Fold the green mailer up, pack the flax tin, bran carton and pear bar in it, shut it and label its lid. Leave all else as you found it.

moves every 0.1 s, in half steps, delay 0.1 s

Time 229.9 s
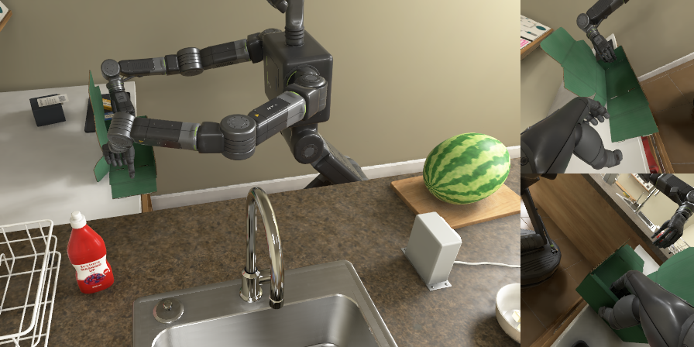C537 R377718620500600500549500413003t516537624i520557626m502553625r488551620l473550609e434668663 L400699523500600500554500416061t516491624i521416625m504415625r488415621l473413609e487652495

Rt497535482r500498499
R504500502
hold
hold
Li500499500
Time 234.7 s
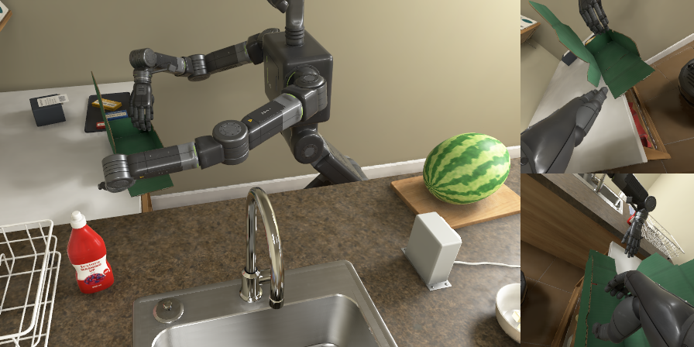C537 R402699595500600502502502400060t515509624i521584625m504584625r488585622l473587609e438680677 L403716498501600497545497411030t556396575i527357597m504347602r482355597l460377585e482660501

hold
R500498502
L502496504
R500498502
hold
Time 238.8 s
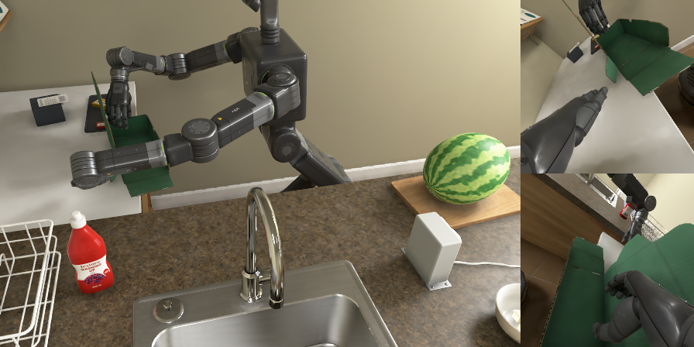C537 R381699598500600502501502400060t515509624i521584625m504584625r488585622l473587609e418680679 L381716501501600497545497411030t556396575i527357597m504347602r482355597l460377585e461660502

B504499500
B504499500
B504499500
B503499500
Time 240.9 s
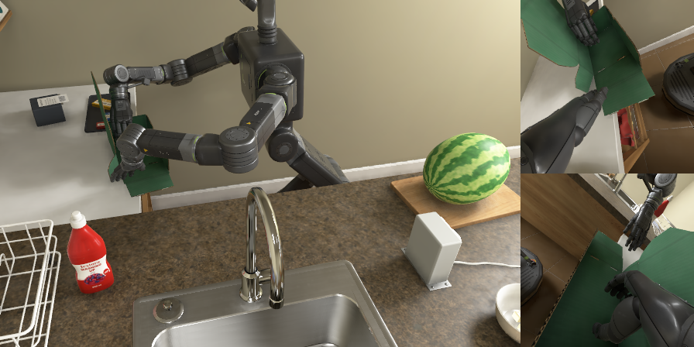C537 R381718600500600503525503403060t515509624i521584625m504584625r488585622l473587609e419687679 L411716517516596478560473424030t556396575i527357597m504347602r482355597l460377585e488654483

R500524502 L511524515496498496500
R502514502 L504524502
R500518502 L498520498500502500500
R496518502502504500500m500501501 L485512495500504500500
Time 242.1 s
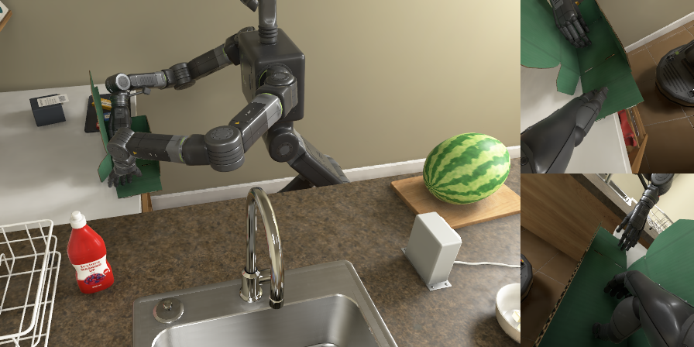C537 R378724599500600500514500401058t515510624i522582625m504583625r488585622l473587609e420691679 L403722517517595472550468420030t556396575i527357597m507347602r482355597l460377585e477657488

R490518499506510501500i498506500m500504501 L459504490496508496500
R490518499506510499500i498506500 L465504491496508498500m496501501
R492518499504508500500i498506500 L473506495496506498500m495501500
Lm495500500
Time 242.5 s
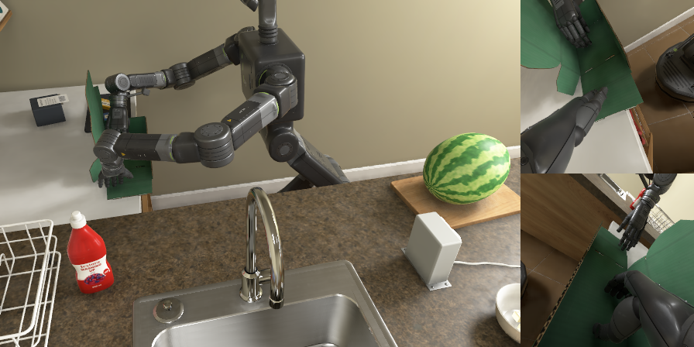C537 R376724598500600500507500400060t515509624i521584625m504584625r488585622l473587609e420691678 L396722515515595471544468416030t556396575i527357597m505347603r482355597l460377585e470657493

hold
hold
Ri500504500
Ri500504501 Lm497501501
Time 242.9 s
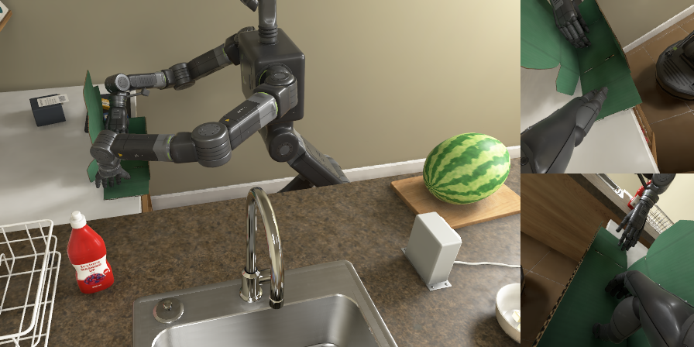C537 R376724598499600500506500400060t515509624i520585625m504584625r488585622l473587609e420691678 L394722514514595471543468416030t556396575i527357597m504346602r482355597l460377585e469658493

Ri501504501m499503502
Ri501503501 L496502500
R502522502i501503500 L494480497498500496500m497500500
R504528504m499503501 L489454491500500498500
R504530504 L472450481508500503500m500501500
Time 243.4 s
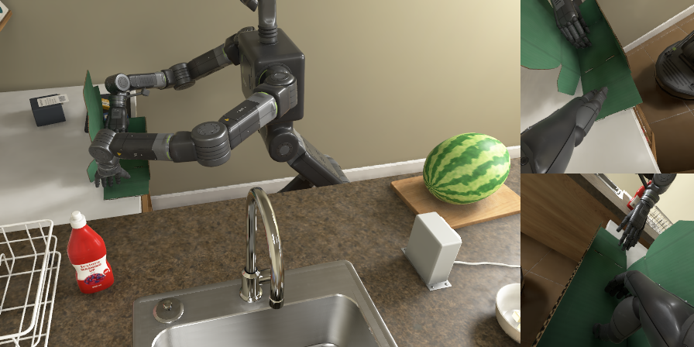C537 R375724598499600499506499400060t515509624i520584626m504584626r488585622l473587609e420691678 L393720514515594471543467416030t556396575i527357597m501347602r482355597l460377585e469657494

L455466466517500508500m503500500
L440488458523498512500
L434498456523498514500
Rt501500501i502503500 L432506478516500517500m501500500
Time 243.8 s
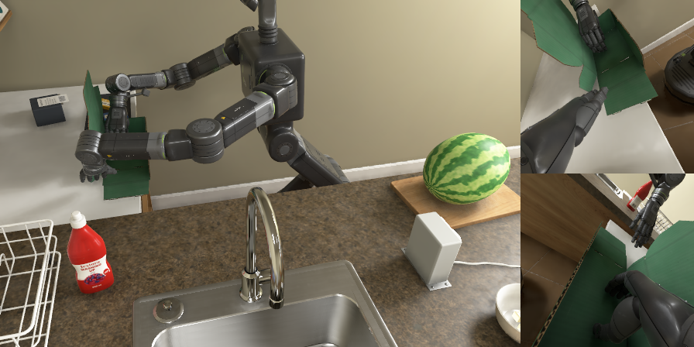C537 R376724598499600499505499400060t514509624i520585626m504584625r488585622l473587609e421691678 L384714508509598483545480413030t556396575i527357597m504346602r482355597l460377585e464657497

Rm499504501 L428512507506500522500
L431514531500500524500
R505530506i502503499 L436512540496500524500
L452510547496502518500e487504515
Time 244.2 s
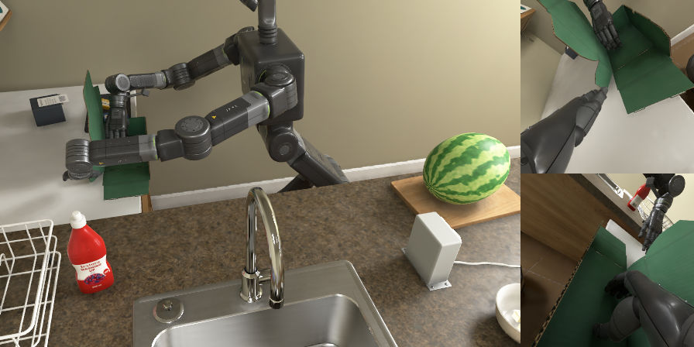C537 R375724597499600500505500400060t515509625i521585626m504584625r488585622l473587609e420691678 L370717510496599488546491412030t556396575i527357597m504346602r482355597l460377585e456660506

R505530506506500497500t501500500 L467506551495504513500
Ri500501500 L482504546
Rt501501500i499498501m500501501 L491502535
Rt501506500i499494501m500499501 L512502519497502508500
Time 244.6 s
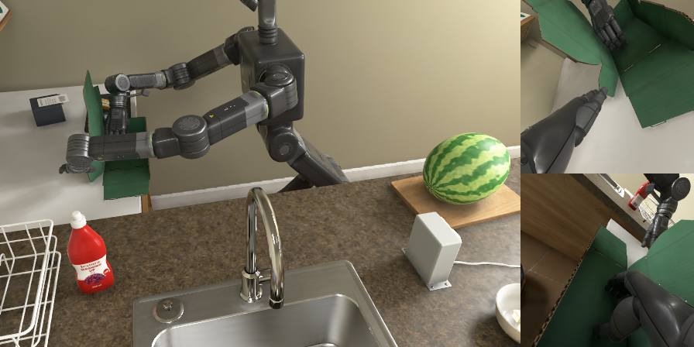C537 R376724597499600501506501400061t515509625i522587625m504584625r488585622l473587609e420691678 L364718518488598486545493411030t556396575i527357597m504346602r482355597l460377585e454661509

Rt501507500 L537502511494506517500
Rm500498500 L555504505490506525500
L553504505489502531500i501499499
Rt501506500m500499500 L543502508489498537500e584498436
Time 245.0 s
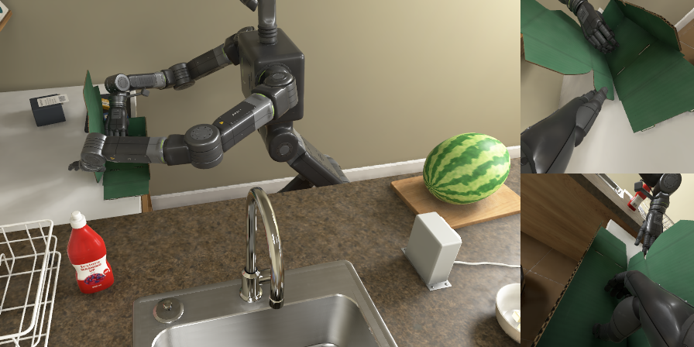C537 R376724597499600500506500400061t515509625i522586625m504583625r488585622l473587609e420691678 L371719520476595481544494410030t556396575i526356597m504346602r482355597l460377585e463662499

L537502513487494537500i501499499
Rt501505500 L538502514485490536500i501501500
Ri499496500 L542498522485488530500i501501501
Rt501504500 L549494529484490526500i501500499
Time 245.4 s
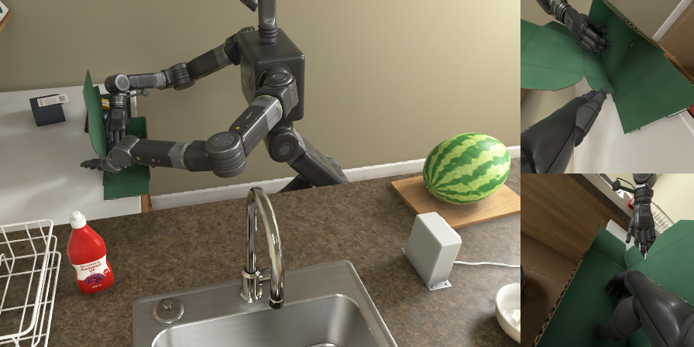C537 R376724597499600500506500400060t514509625i522586625m504583625r488585622l473587609e420691678 L378719522454584471550497413030t556396575i527356596m504346602r482355597l460377585e479661488

L553494545487496513500i501501500
Rm500500501 L551498555490500501500
Rt501503500 L546500562497500486500i501501501
Ri500497501m500501501 L540502560504498476500i501499499
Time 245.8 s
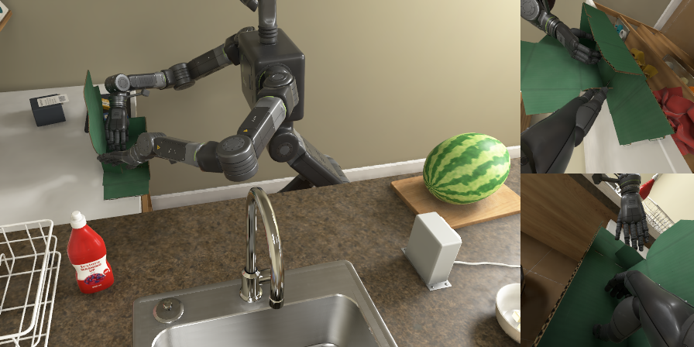C537 R376724597499600500506500400061t514508624i521585625m504583625r488585622l473587609e420691678 L388718530449578464552495415029t556396575i527358597m504346602r482355597l460377585e486662484

Rt501502500 L530500559509492467500i501499499
Ri500498500 L520498558511488463500i500499500
L509494553511484463500
Rt501501500 L505492548513482465500i499500500
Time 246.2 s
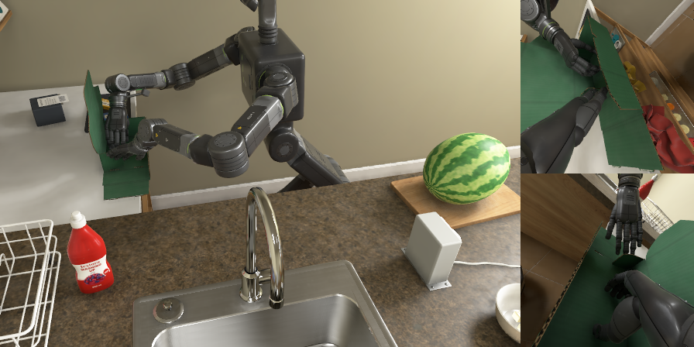C537 R376724597499600500506500400061t514509624i521586625m504583625r488585622l473587609e420691678 L395718541470589466556488418029t556396575i528356597m504348603r482355597l460377585e481661487

L500492546513480467500m501498498
L496492547515480466500e451488531
L494490545515478468500m501498497
L492488543515478468500m501498497
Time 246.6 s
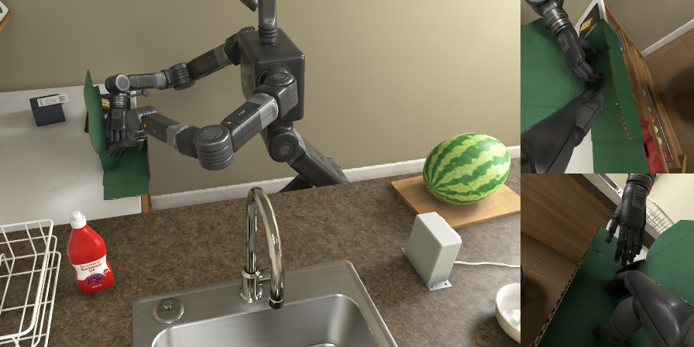C537 R376724597499600500506500400061t514508624i521585625m504583625r488585622l473587609e420691678 L396717550495596472563481425030t556396575i527357597m505346602r482355597l460377585e471659493

L490488543513476471500m500500499
L488488539511476473500m499501501
L491492527506484483500
L499488510
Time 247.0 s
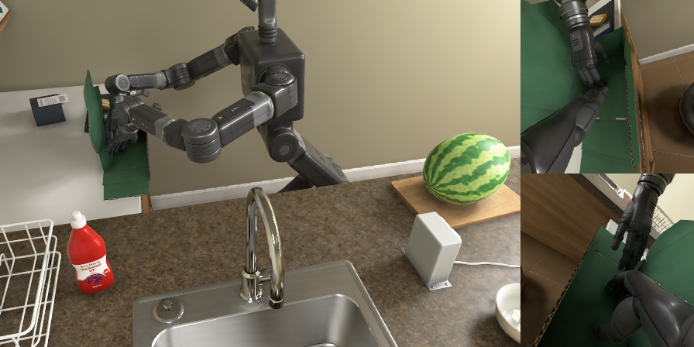C537 R376724597499600500506500400061t514508624i522586625m504583625r488585622l473587609e420691678 L395715558518597482570475434030t556396575i527357597m504346601r482356598l460377585e462658499

L519456492
L538426478r500499499
L556422458502498502500e558462450
L571444441502496502500
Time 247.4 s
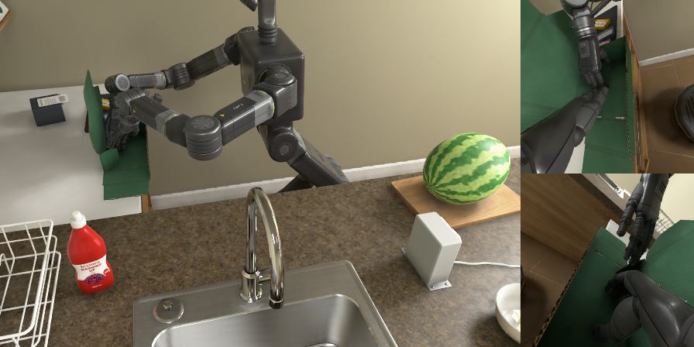C537 R376724597499600500506500400061t514508624i522586625m504583625r488585622l473587609e420691678 L400705556518597482571475434030t556396575i527357597m504346601r482355597l460377585e464655498

L580470428504492504500
L585488424505492506500
L587498423505490506500
L590502431504490504500
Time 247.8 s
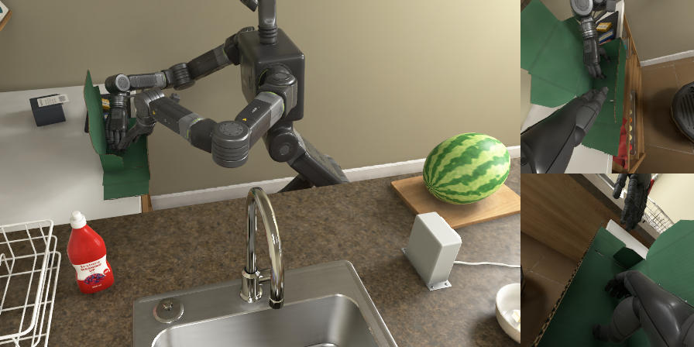C537 R376724597499600500506500400061t514508624i522586625m504583625r488585622l473587609e420691678 L416700542515598486575479437030t556396575i527357597m504346601r482355597l460377585e482652485

L592514453504488502500
L593528481502486500500
L584544520498486496500
L570550543495486494500
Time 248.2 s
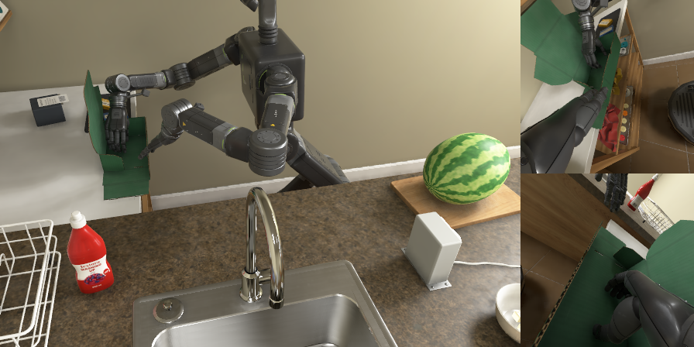C537 R376724597499600500506500400061t514508624i521586625m504583625r488585622l473587609e420691678 L434703534514598490581482444030t556396575i527357597m504346601r482355597l460377585e505653478

L542536538
L514512517500496498500
hold
hold
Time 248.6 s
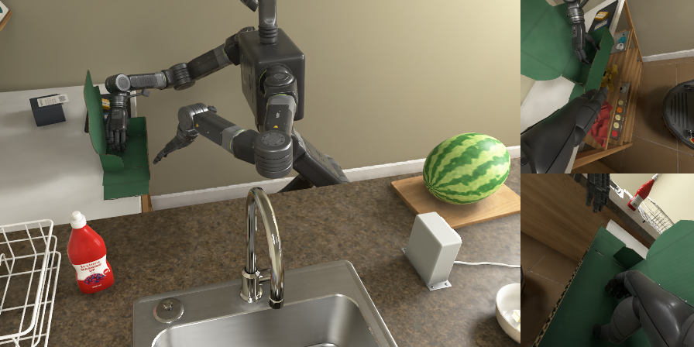C537 R376724597499600500505500400061t514508624i521586625m503583625r488585622l473587609e420691678 L442709540517598489583480448030t556396575i527357597m504346601r482355597l460377585e509654478

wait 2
L496500500
L494502501
L492504501
hold
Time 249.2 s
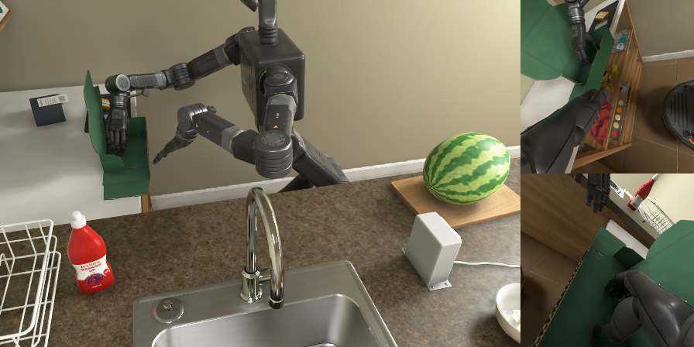C537 R376724597499600500505500400061t514508624i521586625m503583625r488585622l473587609e420691678 L441709540517598489583480448030t556396575i527357597m504346601r482355597l460377585e509654478

hold
hold
L490512521e474498504
L484524540
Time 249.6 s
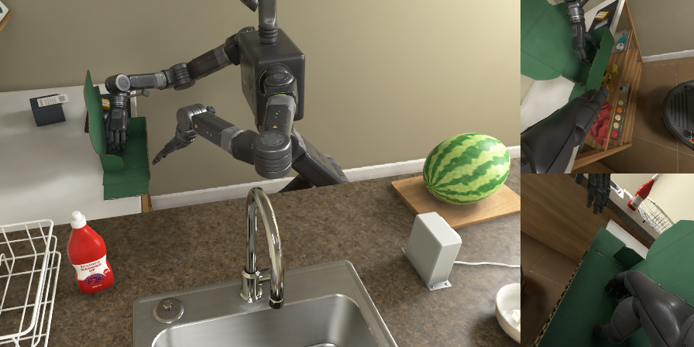C537 R376724597499600500505500400061t514508624i521586625m503583625r488585622l473587609e420691678 L441710540517598489583480448030t556396575i527357597m504346601r482355597l460377585e508654478

L479530552
L477530548
L462516522500502500500
L445502491500508500500
